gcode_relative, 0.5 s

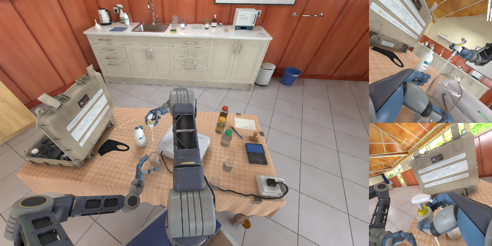R 691 -276 227, -55 76 -33, 81 58 0, 30, tips 12 18 104, 20 61 105, 5 61 105, -8 36 48. L 561 -176 86, 7 -99 -10, -100 -7 -1, 81, tips 13 11 103, 18 -89 104, 3 -90 105, -11 -90 102. Camera 125 -52 829, 54 -44 -72, -63 -77 0

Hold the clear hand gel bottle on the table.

T1 G91 G1 X-79.4 Y40.8 Z64.4 A-1.3 B0.3 C0.1 S15.2
T2 G91 G1 X1.6 Y-25.3 Z-1.5 A0.0 B0.0 C0.0 S67.0
T2 M100 (thumb) -0.4 -12.0 1.1
T2 M100 (index) -0.1 10.5 1.2
T2 M100 (middle) 0.0 10.1 0.3
T2 M100 (ring) 0.0 9.3 0.2
